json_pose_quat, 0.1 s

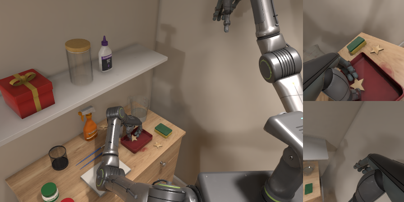R 710 -12 1571, 0 0 -100, 100 0 0, 114, tips 18 -13 147, 25 124 148, 5 125 149, -15 125 145, -33 123 122. L 733 331 877, 0 0 -100, -61 79 0, 28, tips 18 -33 148, 28 -78 149, 8 -80 149, -12 -52 67, -26 -49 61. Camera -246 383 1885, 79 -11 -60, -8 -99 8
{"right": {"position": [0.710, -0.012, 1.571], "rotation": [0.000, 0.707, 0.707, -0.002], "gripper": 0.114, "thumb": [0.018, -0.013, 0.147], "index": [0.025, 0.124, 0.148], "middle": [0.005, 0.125, 0.149], "ring": [-0.015, 0.125, 0.145], "little": [-0.033, 0.123, 0.122]}, "left": {"position": [0.733, 0.331, 0.877], "rotation": [0.000, 0.322, -0.947, 0.000], "gripper": 0.028, "thumb": [0.018, -0.033, 0.148], "index": [0.028, -0.078, 0.149], "middle": [0.008, -0.080, 0.149], "ring": [-0.012, -0.052, 0.067], "little": [-0.026, -0.049, 0.061]}}

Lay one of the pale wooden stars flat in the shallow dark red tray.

{"right": {"rotation": [0.000, 0.707, 0.707, -0.001]}, "left": {"gripper": 0.013, "thumb": [0.018, -0.038, 0.146], "index": [0.027, -0.076, 0.149], "middle": [0.008, -0.077, 0.148], "ring": [-0.012, -0.051, 0.067], "little": [-0.025, -0.049, 0.061]}}
